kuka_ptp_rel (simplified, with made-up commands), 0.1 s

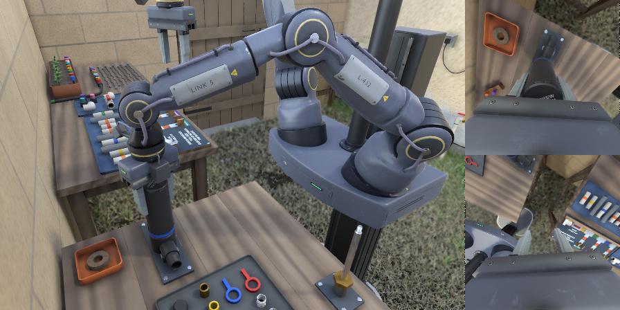R joints -23 14 -15 78 -16 92 157, 446 -235 381, 0 0 -100, 54 -84 0, 48. L joints -36 66 -32 53 11 71 124, 598 -7 143, 0 0 -100, -95 -31 0, 57. Torso joints 575. Base. Camera 694 496 556, -42 -74 -52, -87 49 0

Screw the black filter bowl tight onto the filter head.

R: GRIP(49.0)
L: PTP_REL {A1 0.88, A2 -0.48, A3 2.36, A4 -0.06, A5 -2.31, A6 0.04, A7 -10.71}
L: GRIP(47.4)
